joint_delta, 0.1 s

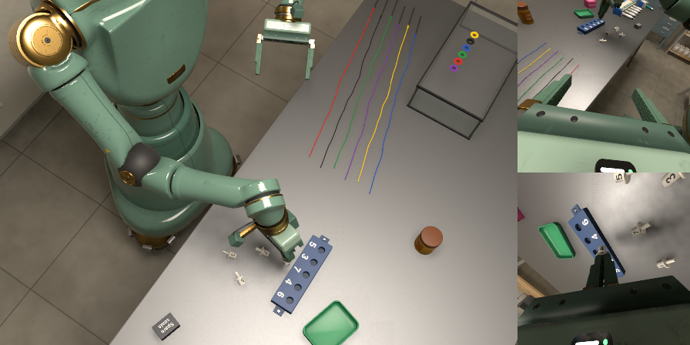R joints 51 3 -23 70 47 -109 -25, 641 -155 79, 39 1 -92, -91 18 -38, 4. L joints -19 61 -7 141 71 -37 173, 341 173 126, 51 -71 -48, -81 -58 -1, 110. Torso joints 371. Camera 828 -529 1376, -26 33 -91, 75 66 3

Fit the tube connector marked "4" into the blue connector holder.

R525493528437496544534496
